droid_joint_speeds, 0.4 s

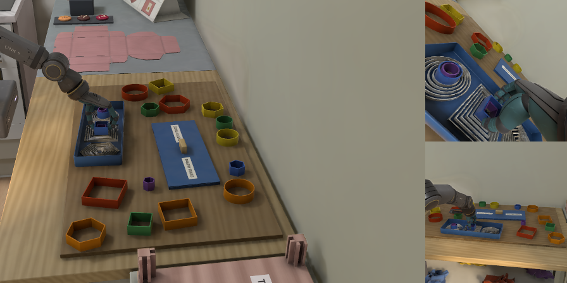R joints 93 42 67 110 -44 23 -2, 468 -237 904, 1 -1 -100, 100 -8 1, 34, tips 12 15 104, 18 62 105, 3 63 105. Torso joints 516. Base. Camera 513 -1652 1661, 17 85 -50, 98 -18 3

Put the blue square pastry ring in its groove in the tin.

[-0.01, 0.01, -0.04, 0.03, -0.03, -0.07, -0.01, 0.75, 0.000, 0.000, 0.000, 0.000, 0.000, 0.000, 0.000, 0.000, 0.000, 0.000, 0.000, 0.000, 0.000]
